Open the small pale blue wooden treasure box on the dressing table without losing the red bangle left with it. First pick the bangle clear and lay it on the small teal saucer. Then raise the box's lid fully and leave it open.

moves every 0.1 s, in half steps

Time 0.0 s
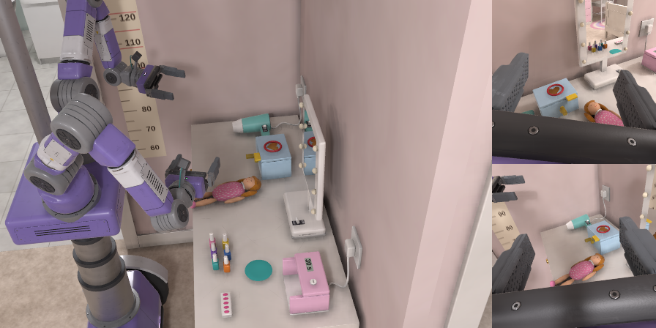C538 R459724537522507597598498478094e411654481 L434732649595507468468527409094e368654662

hold
L510506499498498504500
L528516501499494510500
L546526500497490516500
L558534499495486522500
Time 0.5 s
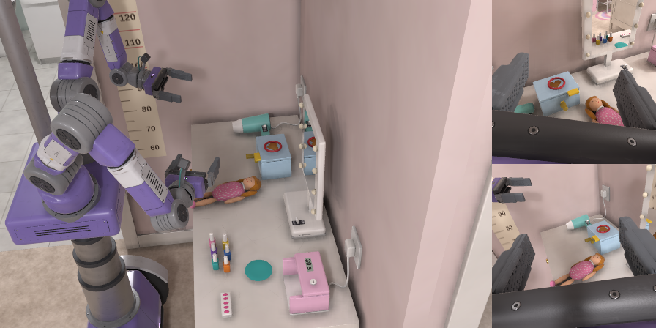C538 R459724537522507597598498478094e411654481 L441737649595515473470522407094e371654662

L568540499495482528500
L574544500496480530500
L576546500494480530500
L578546500494480530500
L576546500496480532500
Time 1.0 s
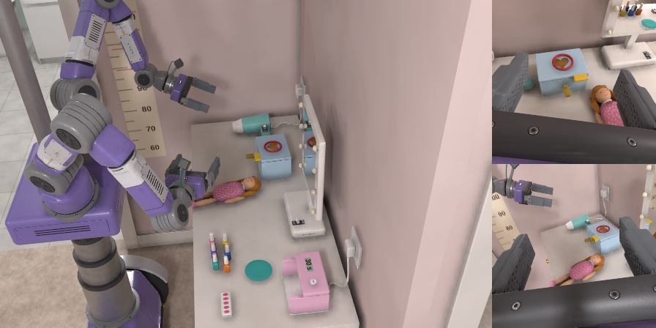C538 R459724537522507597598498478094e411654481 L462749649591540488483510402094e382655660

L576544500496480532500
L576544498494480532500
L574546498494480532500
L572544498496480530500e574510460
L572542498496480530500e585508438
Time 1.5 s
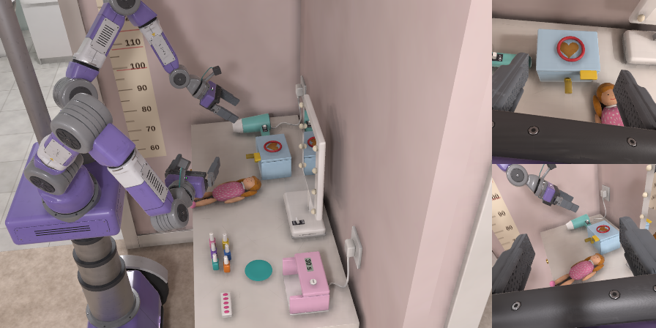C538 R459724537522507597598498478094e411654481 L483762648576565501499502400094e399658654

L572542498494480530500e592508417
L572542498496480530500e592518411
L572544498496480530500e582532424
L568550501496480530500
L560558503496480530500
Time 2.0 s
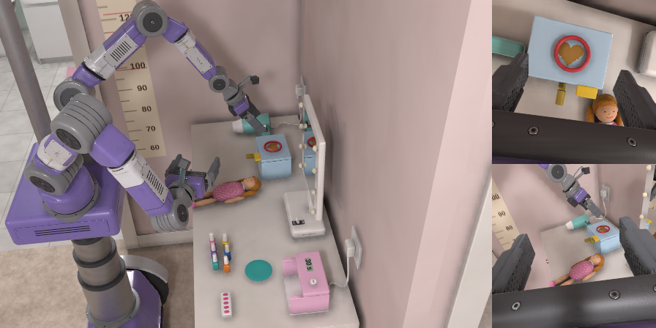C538 R459724537522507597598498478094e411654481 L502775648553585508518499402094e422666635

L554566503496482530500e558582489
L546568506497484524500e545590510
L535568512499488514500e533586516
L524560509498496506500e523572515
L518546505e513554513
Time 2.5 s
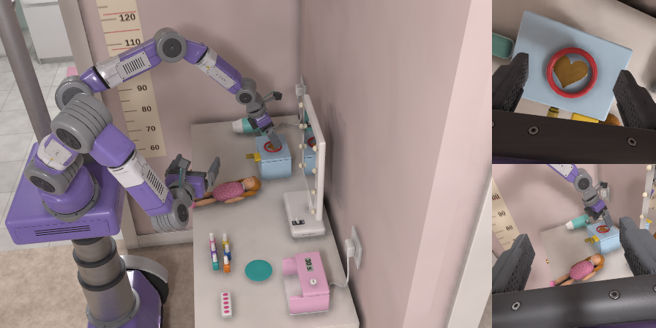C538 R459724537522507597598498478094e411654481 L512793649537592510528500404094e433689636

L512528503e506534510
Le502512504
L500502500
hold
hold
L500502500
